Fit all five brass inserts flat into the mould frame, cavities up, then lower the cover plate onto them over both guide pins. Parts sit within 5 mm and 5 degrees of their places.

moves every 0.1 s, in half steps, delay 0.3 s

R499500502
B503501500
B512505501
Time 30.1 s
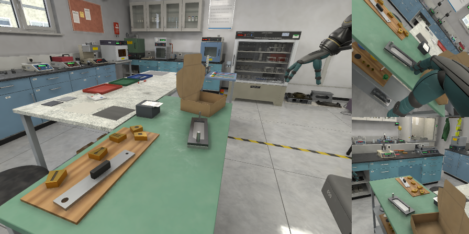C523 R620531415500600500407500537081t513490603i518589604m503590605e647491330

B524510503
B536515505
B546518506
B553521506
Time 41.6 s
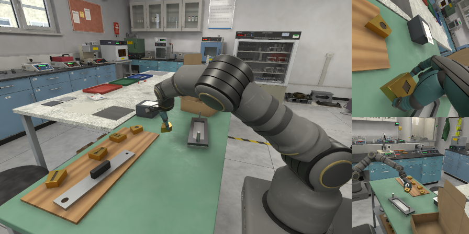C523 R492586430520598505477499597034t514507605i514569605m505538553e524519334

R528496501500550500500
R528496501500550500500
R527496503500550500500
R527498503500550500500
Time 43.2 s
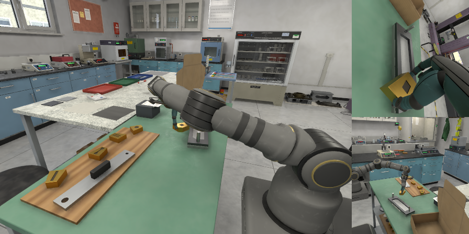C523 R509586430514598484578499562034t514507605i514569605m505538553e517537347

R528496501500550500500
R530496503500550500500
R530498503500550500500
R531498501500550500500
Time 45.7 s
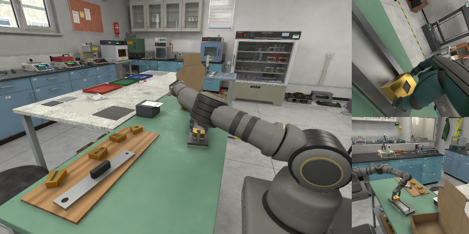C523 R529594430497598479599500486034t514507605i514569605m505538553e525543366

R500508497
R501506499
hold
hold
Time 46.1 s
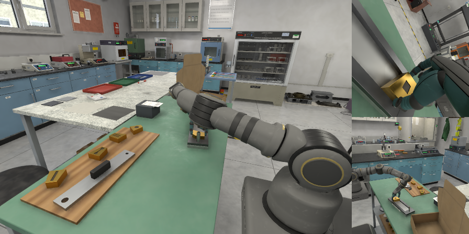C523 R529596429498598479599499486034t513507605i514569605m505538553e524544365

hold
R499500499t500516498i501484498
R499498499t500506500i500494500
R499496499t500499500i500501500
R500492500t500499500i500501500
R499476499t500498500i500501500
R494456500t500498500i500502500
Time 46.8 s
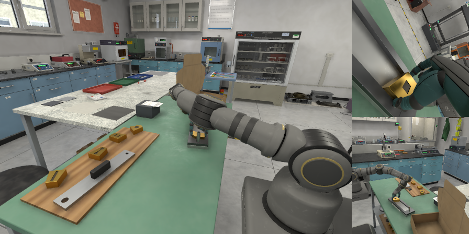C523 R529597429498598479599499486034t514507605i514570605m505538553e524545365

R470434500503496500500t500495500i500506500m500500501
R443422500506492500500t499492500i499510500m500499504
R413432498511480499500m500498506
R395454498517468499500m500499506
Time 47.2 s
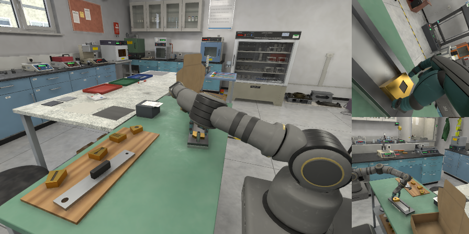C523 R529594429497598479599500486038t514505605i514572605m505538553e524543365

R385476497521460500500m500500505
R385490497523456502500
R386496495524456503500m500500502
R388500494526454504500
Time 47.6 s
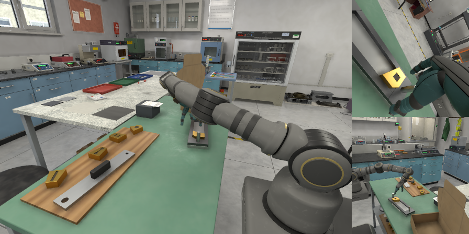C523 R517584429500599484600500495049t513497605i513582605m505536559e525541365

R387500488526454507500
R388500481525454508500
R392498474523454510500
R395498465522456511500
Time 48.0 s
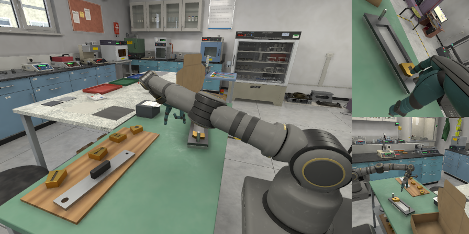C523 R499583429501600497598499519050t513497605i513582605m505536562e522543362

R400498456522456511500e468500413
R402498450522456514500
R405500445521454516500
R407500442521454516500
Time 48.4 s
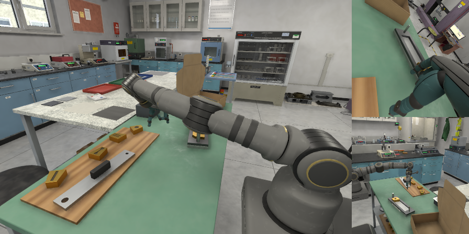C523 R481583426496599510590500544050t513497605i513582605m505536562e518543354

R410500439519454517500
R410500439518456519500
R410498439517456520500
R410500439514454520500
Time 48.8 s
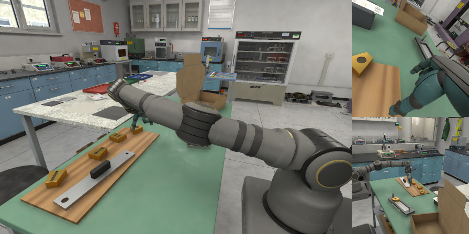C523 R465583418484597519576500565050t513497605i513582605m505536562e514543339

R410500439514454520500
R410504439513456522500
R409512440510462519500
R412522443507470517500
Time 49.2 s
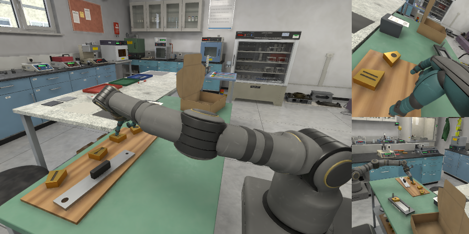C523 R450583408469592522558500582050t513497605i513582605m505536562e513542326

R429534456505480510500
R454544470
R476536484500496503500
R491522495
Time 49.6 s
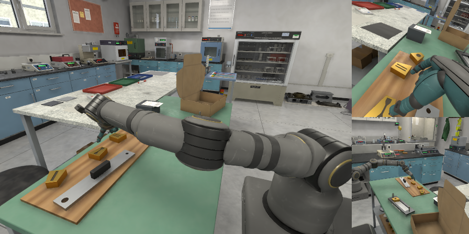C523 R435584398455587519538500592050t513497605i513582605m505536562e514543320

hold
hold
hold
hold
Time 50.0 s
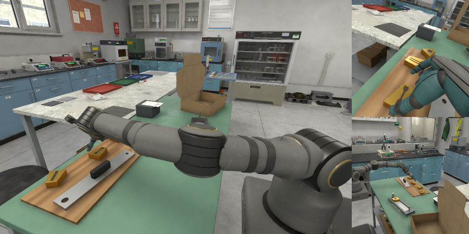C523 R429590394452586518534499594050t513497605i513582605m505536562e513547321

hold
hold
R502498504
hold
hold
R501498501
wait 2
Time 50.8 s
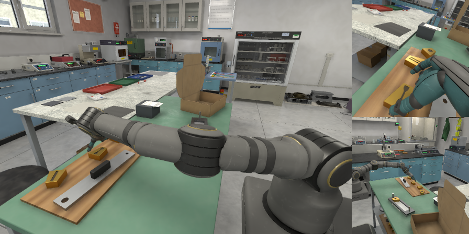C523 R429590394452586518534500594050t513497605i513582605m505536562e513547321

R501520499t500502500i500497500
R500540497501498499500i500497501e498528493
R500552497t500510501i500490501m500500499
R501546499t500501500i500499500m500500501
R501530499t500507500i500493500m500500499
R501516501t500497499i500504499m500500501
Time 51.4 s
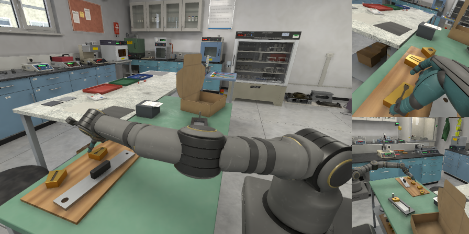C523 R429592394452586518534500594047t513498605i513580606m505536562e513548321

hold
hold
hold
Rt500503500i500497500
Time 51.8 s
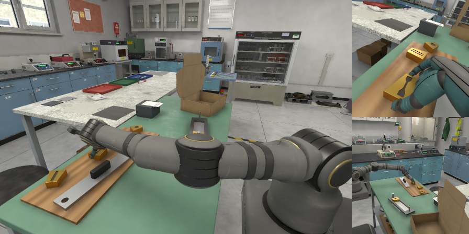C523 R429598393452586518533499594039t513504605i513574606m505536562e512552320

Rt500506500i500495500
Ri500495500
Rt500505500i500495500
Rt500504500i500495500
Rt500504500i500499500
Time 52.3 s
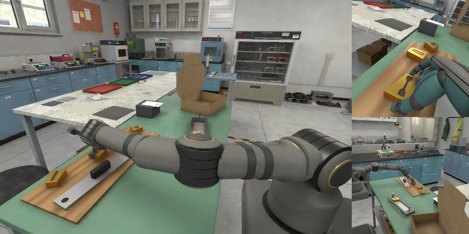C523 R429599394452586518533499594041t513502604i513576605m505536563e512552320

Rt500499500
Rt500506500i500492500m500500499
Rt501514499i501483499m500500497
Rt501521497i502478497
R500498500m500500497
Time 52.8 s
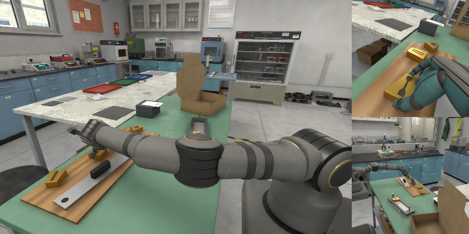C523 R429599394452586518533499594034t513507604i512571605m505536562e512552320

R500492500t501522497i502478497m500500497
R500484500
R501466501m500500497
R501450501
R503440500
R503440500t504522497m500500498
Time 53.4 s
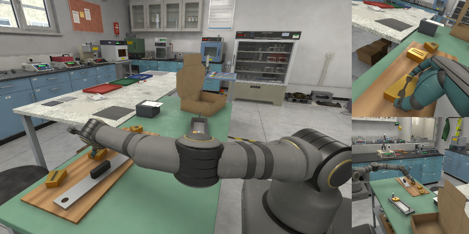C523 R429598393452586518533499594032t511508604i513570605m505536558e512552320

R503454500
hold
R501488501m500501498
hold
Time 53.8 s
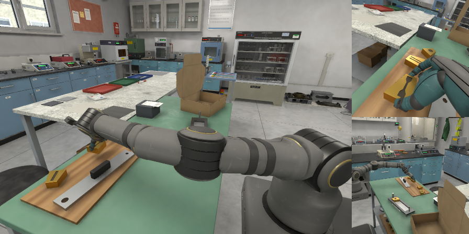C523 R429589393452586518533499594032t512508604i513570606m505537555e513548320

hold
hold
R526492513499498501500
R552488525499492501500
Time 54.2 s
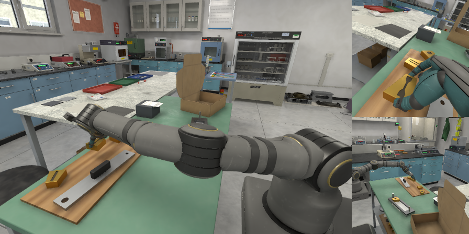C523 R429587393452586518533499594033t513508605i513570606m505537553e513547320

R580486539499480501500
R593490546500466500500
R598496547500458500500
R596500545500454500500
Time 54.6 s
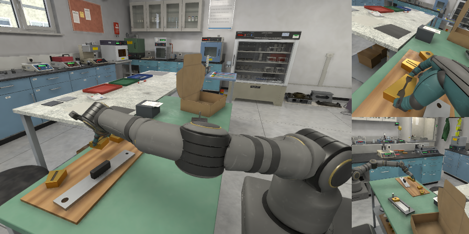C523 R433587396451586516531499595033t513508605i513570606m505537553e514545318

R593502546500452500500
R589502544501452499500
R579498538501456499500
R568492531501460499500
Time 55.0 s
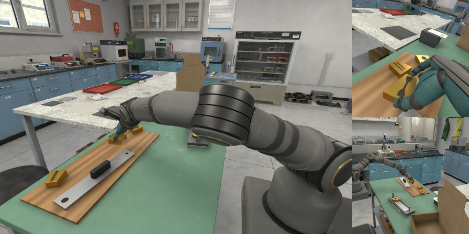C523 R448586403448586504509500600033t513508605i513570606m505537553e520527316

R558488528501462501500
R555488528501464501500
R554486529501464501500
R557486529501464501500
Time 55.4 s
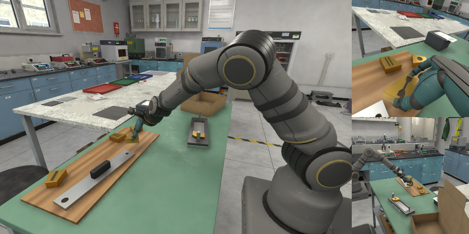C523 R461588409450586492485500599033t513508605i513570606m505537553e534508336

R564490533499460501500
R572490540499456501500e614516591
R579490544499452501500e607524579
R581490545497450503500e593528564
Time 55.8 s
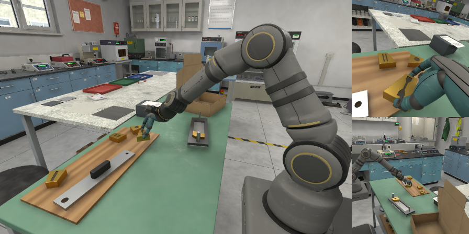C523 R470587413452586483466499594033t513508605i513570606m505537553e551502355

R583492545497450503500e578530554
R585494543497450503500e562532547
R585496543499450501500e549534541
R583498542499450501500
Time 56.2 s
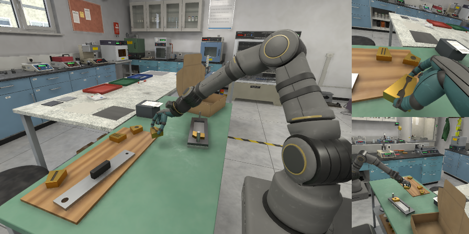C523 R482586419458586471443500582033t513508605i513570606m505537553e568505368

R583498542500450500500
R583498542500450500500
R582498541499450499500
R582498541499450499500
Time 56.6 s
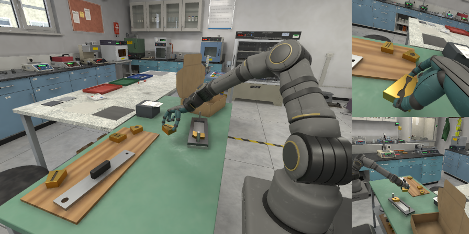C523 R496586426467586460422499563033t513508605i513570606m505537553e577510375

R583498542499452499500
R583500542500452500500
R589502542499460499500
R589508542499468499500
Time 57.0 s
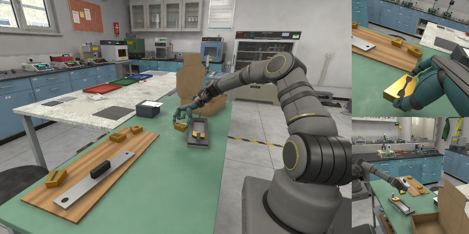C523 R510586432479586452408500539033t513508605i513570606m505537553e580518382

R576514535499480499500
R557522526
R533518514
hold
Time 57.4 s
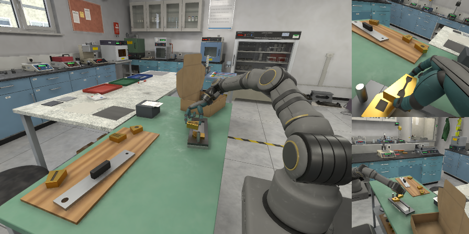C523 R524587439490585449402500518033t513508605i513570606m505537553e581529388

hold
hold
hold
hold
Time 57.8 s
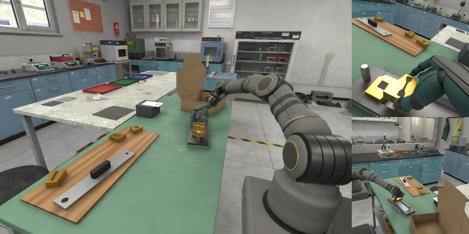C523 R530590441492585448401500515033t513508605i513570606m505537553e581535391

hold
R496496499
hold
R497496497
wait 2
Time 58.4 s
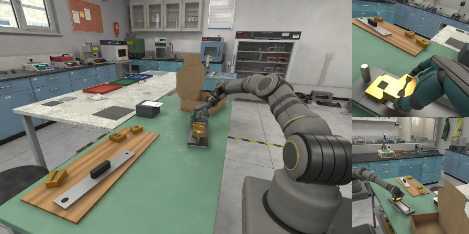C523 R530590441492585448401500515033t513508605i513570606m505537553e581535391

hold
R501502499503500503500
R504506496504498504500
R504512496
R503516497
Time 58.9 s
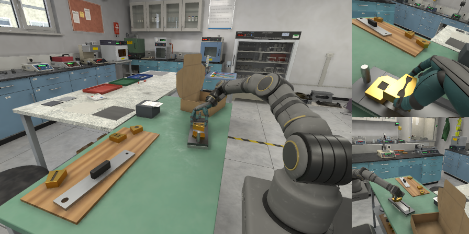C523 R530590441492585448401500515033t513508605i513570606m505537553e581535390

R501518499
R500518500
R499516499
R498514496
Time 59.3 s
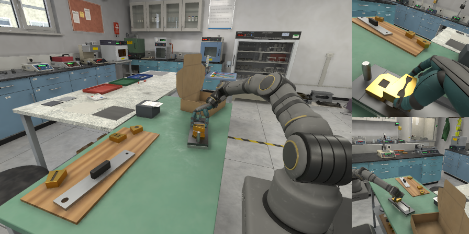C523 R530592441491586450401498515033t513508605i513570606m505537553e582534390

R497512495
R498512493
R498510496
R500508497
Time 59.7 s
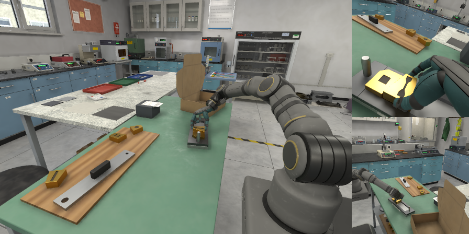C523 R530595441491586450401498515033t513508605i513570606m505537553e582535391

hold
R499500499
hold
hold
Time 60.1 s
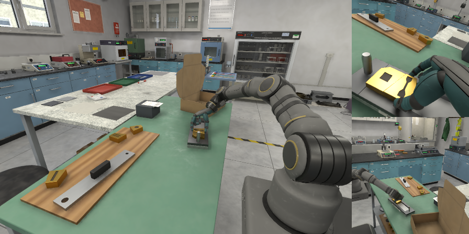C523 R530597440491586450401498515033t512508605i512570606m505537553e583536391

hold
Rt501511499i501489499
Rt500499500i500499500
R499496499i500501500
R499492499t500499500i500502500
R496480496t500499500i500502500
R487464491t500498500i500502500
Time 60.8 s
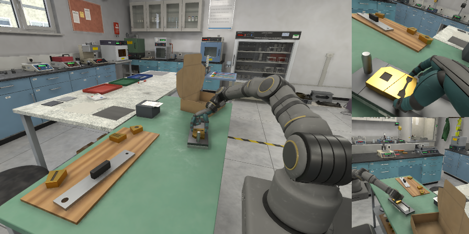C523 R530597440491586450401498515035t512506604i512571605m505537553e583536391

R462456474t500491500i500508500m500499504
R432456456t501491500i501508500m500499506
R407466439t501494500m500499506
R392478428i500503500m500500505
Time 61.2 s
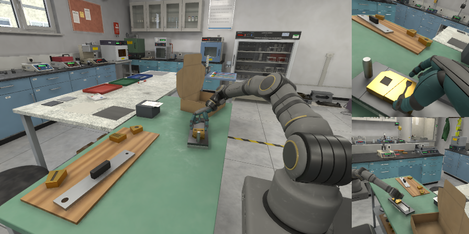C523 R529594439491586450401498515039t512504605i512574606m505537553e583534390

R384488423m500500504
R381494420
R381496421
R381496421500502500500
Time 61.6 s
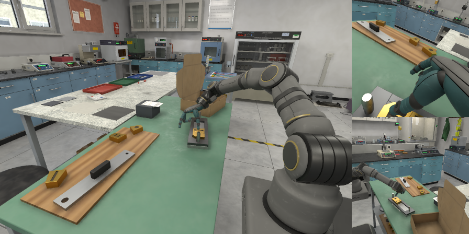C523 R515589430491586450401498515050t513496605i513582606m505536560e580526387

R381496421500506500500
R383496420500514500500
R388496424500526500500
R394496427500536500500
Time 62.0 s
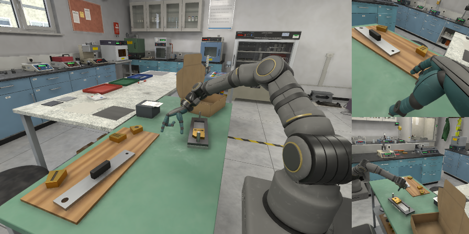C523 R496588417491586450401498515050t513496605i512582606m505536562e574521384

R400498429500544500500
R403498432501548501500
R404498433501550501500
R404496433500550500500
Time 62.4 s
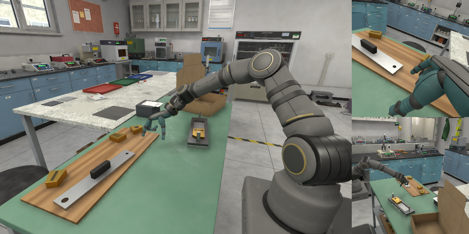C523 R477587405484586451404499529050t513496605i512582606m505536562e567517380

R403496432500550500500
R403498432500550500500
R403498432500550500500
R403498432500548500500
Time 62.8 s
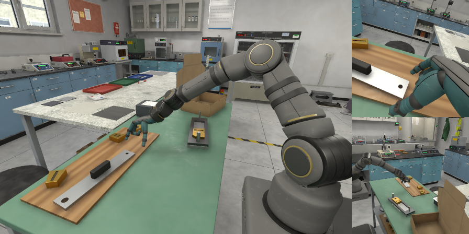C523 R461587394472586457415499553050t513496605i512582606m505536562e560511373

R404494433500548503500
R406492435500546503500e400514347
R407492436501546501500e404536334
R404490436501548501500e408564327
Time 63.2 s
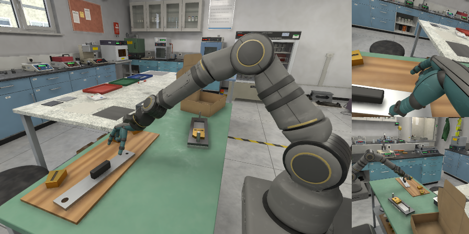C523 R445588383463586466433501574050t513496605i512582606m505536562e546507359

R400490432503548500500
R398486428504548501500
R399490427504542501500
R405498429503534503500
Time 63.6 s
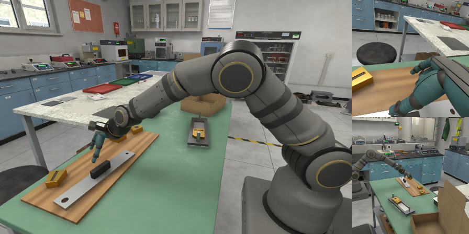C523 R430588374455586476455501589050t513496605i512582606m505536562e530512335

R421512441501522501500
R441524455
R464524474
hold
